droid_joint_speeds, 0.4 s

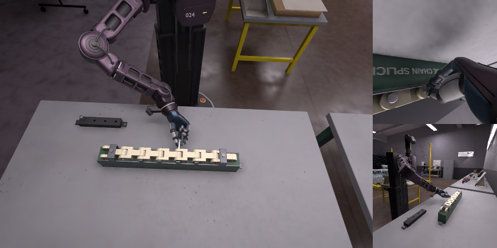R joints 69 55 -113 109 -27 -46 -16, 555 -208 75, 97 -25 5, 21 68 -70, 0, tips 13 33 104, 20 41 105, 5 48 105, -9 34 51, -18 33 47. Torso joints 718. Base. Camera 866 -295 739, -49 18 -86, 30 95 3

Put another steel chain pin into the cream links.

[0.02, -0.02, 0.01, -0.08, 0.02, 0.06, -0.01, 1.00, 0.000, 0.000, 0.000, 0.000, 0.000, 0.000, 0.000, 0.000, 0.000, 0.000, 0.000, 0.000, 0.000, 0.000, 0.000, 0.000, 0.000, 0.000, 0.000]
